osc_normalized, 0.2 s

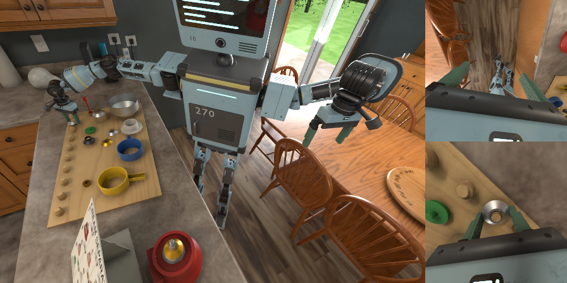R 176 -830 35, 1 0 -100, 7 -100 0, 57. L 271 403 388, 0 0 -100, 49 -87 0, 110. Base. Camera 818 186 797, -70 -18 -69, -31 95 6

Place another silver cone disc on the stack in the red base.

[0.001, 0.003, 0.008, 0.000, 0.000, 0.000, 0.06, 0.000, 0.000, 0.000, 0.000, 0.000, 0.000, -1.00, 0.000, 0.000, 0.000]
